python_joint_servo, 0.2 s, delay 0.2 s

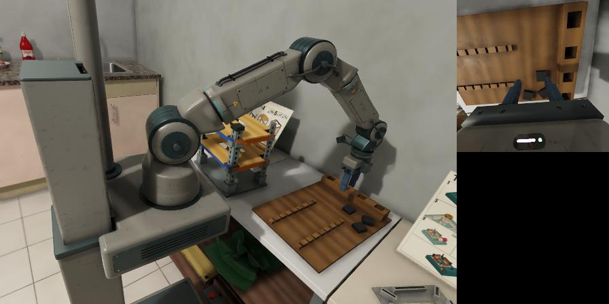R joints 13 55 0 74 0 51 -105, 669 -149 121, 0 0 -100, 100 3 0, 49. Torso joints 598. Base. Camera -148 -513 604, 52 71 -47, 83 -54 11
arm.servo_j([0.234, 0.958, -0.008, 1.295, 0.002, 0.892, -1.839])
arm.gripper.move(0.049)
torso.move(0.598)
base.move(0.000, 0.000, 0.000)

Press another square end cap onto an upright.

arm.servo_j([0.263, 1.134, -0.001, 1.111, -0.006, 0.893, -1.859])
